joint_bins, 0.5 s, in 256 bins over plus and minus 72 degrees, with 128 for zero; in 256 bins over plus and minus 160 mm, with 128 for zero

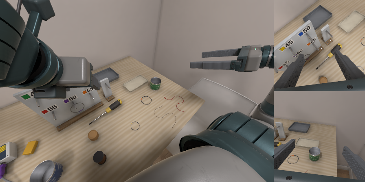R joints -12 53 84 143 -73 93 14, 342 -459 1067, 86 32 -40, 32 -95 -7, 128. L joints 120 17 -74 141 -87 97 104, 408 7 1063, 59 -14 -80, -34 -94 -9, 81. Torso joints 562. Camera 123 -40 1287, 60 -32 -73, -47 -88 0

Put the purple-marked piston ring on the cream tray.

128 128 128 128 128 128 128 255 131 119 99 129 122 128 168 155 128
